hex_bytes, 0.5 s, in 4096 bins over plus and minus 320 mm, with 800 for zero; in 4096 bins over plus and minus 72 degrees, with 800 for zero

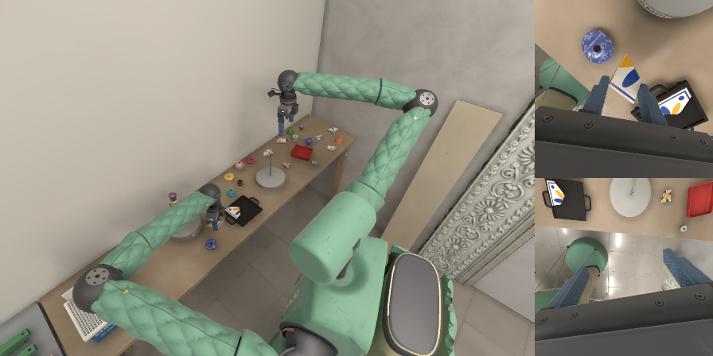R 81 704 1018, 0 100 0, 41 0 91, 110. L -239 1043 733, -1 100 0, 7 0 100, 43. Base. Camera 1139, 0 71 70, 100 1 0

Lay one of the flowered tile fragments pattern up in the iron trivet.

80080280180080080000055FA468287FA7F88ECA82800800800
